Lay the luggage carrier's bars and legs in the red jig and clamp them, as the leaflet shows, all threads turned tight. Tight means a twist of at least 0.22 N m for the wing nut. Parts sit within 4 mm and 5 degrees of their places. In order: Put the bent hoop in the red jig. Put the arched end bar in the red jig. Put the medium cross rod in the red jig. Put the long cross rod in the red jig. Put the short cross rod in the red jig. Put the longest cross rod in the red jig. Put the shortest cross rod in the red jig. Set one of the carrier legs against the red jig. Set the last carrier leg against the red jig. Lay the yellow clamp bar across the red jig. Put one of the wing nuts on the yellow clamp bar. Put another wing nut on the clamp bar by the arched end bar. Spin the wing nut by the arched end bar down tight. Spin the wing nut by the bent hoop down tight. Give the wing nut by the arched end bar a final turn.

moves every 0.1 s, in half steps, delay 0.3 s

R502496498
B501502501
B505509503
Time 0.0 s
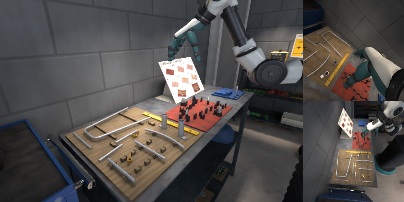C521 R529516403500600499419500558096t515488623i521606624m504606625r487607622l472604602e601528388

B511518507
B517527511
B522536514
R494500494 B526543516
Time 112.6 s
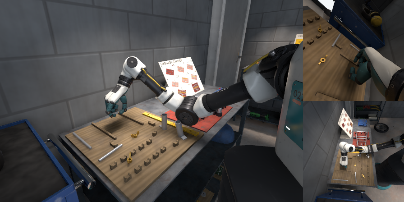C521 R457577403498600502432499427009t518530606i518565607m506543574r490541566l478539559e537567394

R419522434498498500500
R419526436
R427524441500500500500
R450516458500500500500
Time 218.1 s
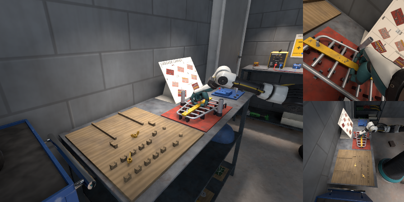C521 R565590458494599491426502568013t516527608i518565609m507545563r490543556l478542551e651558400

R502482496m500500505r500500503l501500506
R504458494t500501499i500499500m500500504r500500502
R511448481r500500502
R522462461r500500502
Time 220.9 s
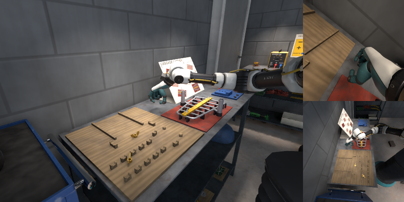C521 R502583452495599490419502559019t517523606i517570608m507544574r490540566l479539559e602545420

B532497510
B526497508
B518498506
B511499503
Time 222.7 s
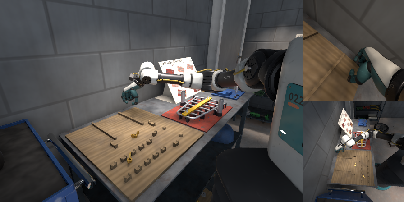C521 R467582451496599490416502555019t517523606i517570608m507544574r490540566l479539559e568545425

Rt498487500i501508499
Rt498495499
hold
R502494494500496500500t499510501i500494501
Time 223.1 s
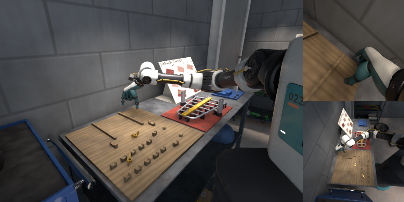C521 R467582451496599490416502555065t517493624i515602624m507544574r490540566l479539559e568545425

R497490480496484502500t500511501i500489501
R492486464492470502500t500514501i500487501
R492482456488462503500t500511500i500487500
R490482454488458505500t500512500i500487500
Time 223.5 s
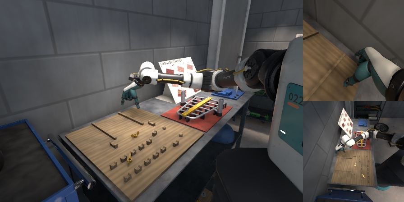C521 R467582451496599490415502553064t515493624i515602625m507544574r490540566l479539559e568545425

R492482454488460505500t500504500i500495500
R492484452488460503500t501515499i501485499m500500498r500500498l500500499
R494484450488460503500t500504500i500495500m499500500r499500500l500499500
R496486448488458503500t501516499i501484499m500500498r500500498l500500499
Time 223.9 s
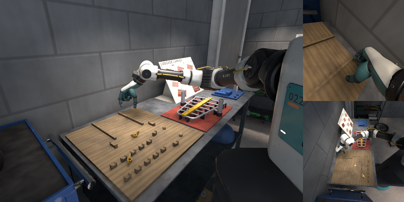C521 R465580443497598482405503530041t515508625i515585625m507544574r490540566l479539559e568543425

R502488448490460500500t499497500i499505500m500500502r500500501l500500501
R507490444488460501500i499505500
R511492439488460499500
R515496437488460499500
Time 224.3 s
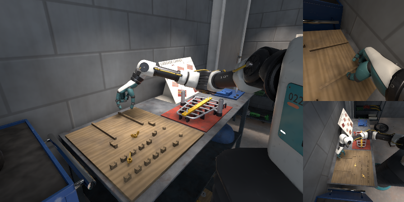C521 R463578434501597475400503506029t516516624i516576625m506544573r490540565l479539559e563546424

R517498433488460499500
R521500431490460496500
R525500429490460496500
R528502425490458496500
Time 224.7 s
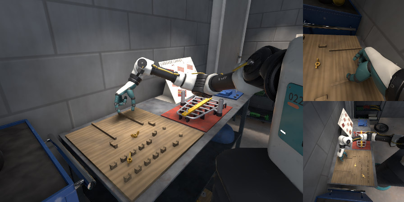C521 R466577421510594469403503476034t515513624i515581625m506544575r490540566l479539560e559549422

R530502424488460495500
R530502424488460495500
R531502426490460494500
R527504433492464496500
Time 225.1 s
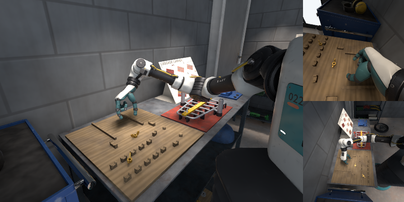C521 R471578408521592467414502450035t515513624i515581625m506544575r490540566l479539560e556553420

R518502455494476496500
R509498480
hold
hold
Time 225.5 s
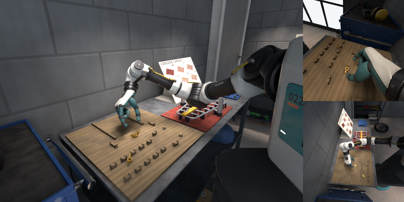C521 R476579394533589468429500430035t515513624i515581625m506544575r490540566l479539560e552558416

hold
hold
hold
R502498498
hold
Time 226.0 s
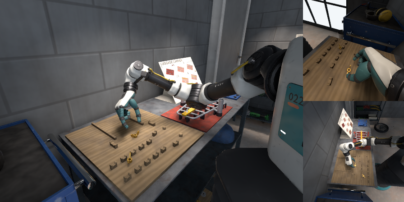C521 R477579393534588468430500428035t515513624i515581625m506544575r490540566l479539560e551560414

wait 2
R504516496500502502500
R508534494500506502500
R510544492
R508538494
R506532494
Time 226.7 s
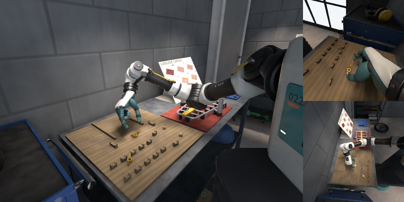C521 R477580393534588467430500428035t515513624i515581625m506544575r490540566l479539560e551560415

R504522494
R504512496
hold
hold
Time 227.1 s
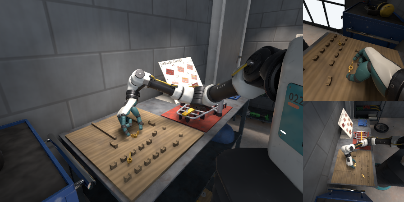C521 R478588392533588467429500430035t515513624i515581625m506544575r490540566l479539560e555562414

Rt500506500i500495500
hold
Rt500506500
Rt500504500i500496500
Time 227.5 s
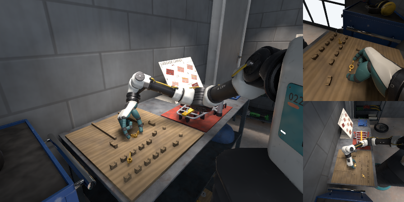C521 R478590392533588467429500430035t515513624i515581625m506544575r490540566l479539560e556563414

Rt500504500i500496500
Rt500499500i500499500
Rt501503500i501497500m500500499l500500499
Rt501506499i501494499m500500497r500500497l500500497
Rl501500497
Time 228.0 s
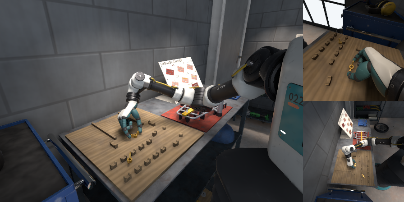C521 R478590392533588467429500430026t515518624i515575625m507544574r490540566l479539560e556563414

Rt500508499i500493499m500500497r500500497
Rm500500497r500500497l501501498
Rm500500497l500500498
Rm500500497r500500497l500500498
Rm500500497r500500497l500500498
R502486498
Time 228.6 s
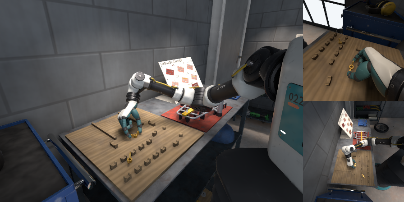C521 R478590392533588467429500430024t515520624i515574625m507544570r490540562l479540556e556563414

R502468496m500500497r500501498l500501498
R502444496
R502424496
R502430500i501493499r500502499l500501499
R502458498
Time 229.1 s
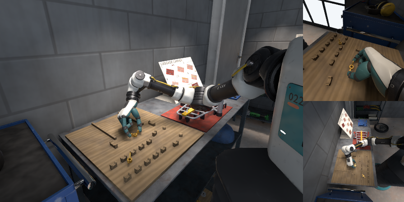C521 R478589392533588467428500430024t515520624i515574625m507544567r490540559l479540554e556562414

hold
hold
hold
B496500498
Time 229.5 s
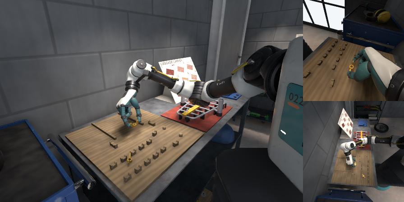C521 R478577392532589467429500430024t515520624i515574625m507544565r490542557l478541552e554557417

B486501493
B471502485
B457503477
B446504471
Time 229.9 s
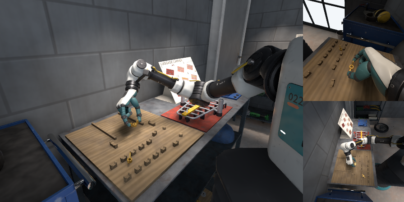C521 R479577392533588466428500430024t515520624i515574625m507544565r490542557l478542552e555557417

B439504468
B438504467
B443504469
B450504473
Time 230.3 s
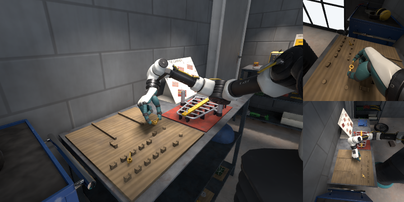C521 R505577396530588464424500435024t515520624i515574625m507544565r490542557l478542552e579556417

B463503479
B478502487
hold
hold
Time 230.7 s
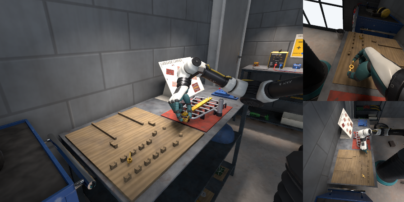C521 R536576398526589462418499442024t515520624i515574625m507544565r490542557l478542552e611557413

hold
hold
hold
hold
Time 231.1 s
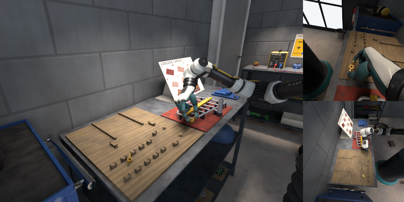C521 R540577399526588461418500443024t515520624i515574625m507544565r490542557l478542552e619558411

hold
hold
hold
R502496498
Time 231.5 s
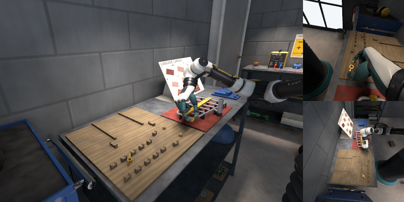C521 R540577399526589462418500443024t515520624i515574625m507544565r490542557l478542552e620557411

hold
hold
hold
R504492544500512500500
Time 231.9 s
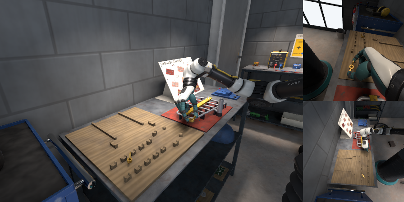C521 R540577399526588461418500443024t515520624i515574625m507544565r490542557l478542552e619557411

R508486590500522500500
R512482622500530500500
R514486619500530500500
R512490618502530500500
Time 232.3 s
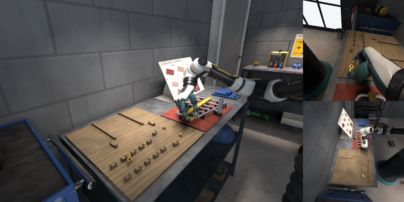C521 R540576404525588460415500447024t515520624i515574625m507544565r490542557l478542552e620556412

R511494606502528500500
R509496570502518500500
R505496530
R502496504
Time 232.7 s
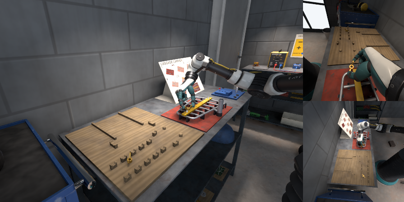C521 R542574428516588456406500465024t515520624i515574625m507544565r490542557l478542552e621548415

hold
hold
hold
R502496498500502500500
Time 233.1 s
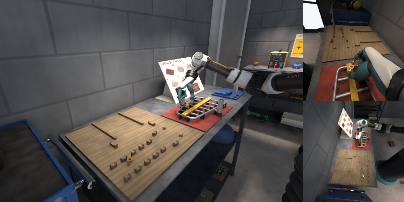C521 R543574435514588455404500470024t515520624i515574625m507544565r490542557l478542552e619547415

R502498496
R504504496
R504508496498500498500
R504508496
R502508496
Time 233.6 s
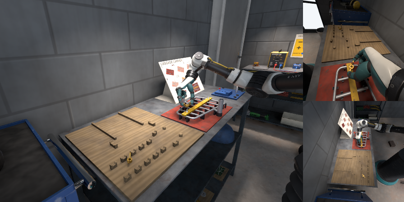C521 R543575434514588455404500471024t515520624i515574625m507544565r490542557l478542552e619547416

R504512496
R504512496
R502512496
R502512496
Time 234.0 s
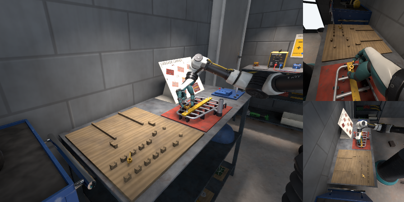C521 R543577434514588454404501471024t515520624i515574625m507544565r490542557l478542552e619548415

R502512498
R502510498
hold
hold
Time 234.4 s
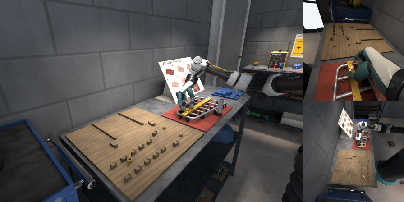C521 R543581434514588454404501471024t515520624i515574625m507544565r490542557l478542552e619549415

hold
Rt500503500i501497500
Rt500499500i500499500
Rt500498500i500502500
Rt500496500i500504500
Rt500496500i500505500
Rt500496500i500503500
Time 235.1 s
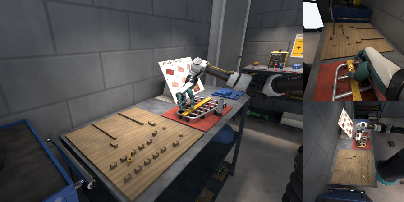C521 R543581434514588455404501471025t515519625i515575625m507544565r490542557l478542552e619550414

Ri500502500m500499504r500499502l501498503
Rm500500506r500497504l500499503
R500480498t500508500i500489500m500500509r500498508l501498507
R496454498t500504500i500498500
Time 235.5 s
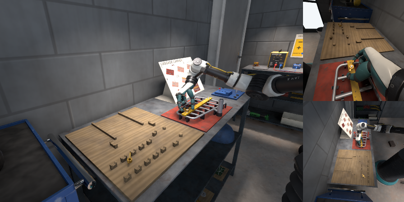C521 R543582434514588454404501471032t515515625i515579625m507544565r490542557l478542552e619550414

R479446479504498502500t500508499i500494500m500500501r500501502l501499502
R455462446510494504500t500505500i500495500m500500501r500500502l500500502
R436482415512490505500t500504500i500495500l500500501
R427490405514488505500t500503500i500496500
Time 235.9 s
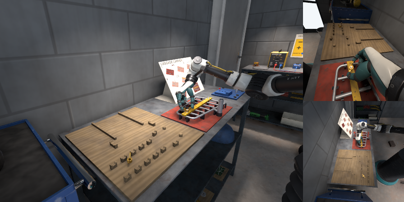C521 R543579434515588454404501471025t515518625i515573625m507544573r490540564l479539558e619549415

R425494403514488507500i500498500
R427496403516488507500t500506499i500494499m500500498r500501498l500500498
R427496403514490507500t500501500i500498500m499500500r499500500l500500499
R429496405514490507500t500505499i500494499m500500498r500500498l500500499
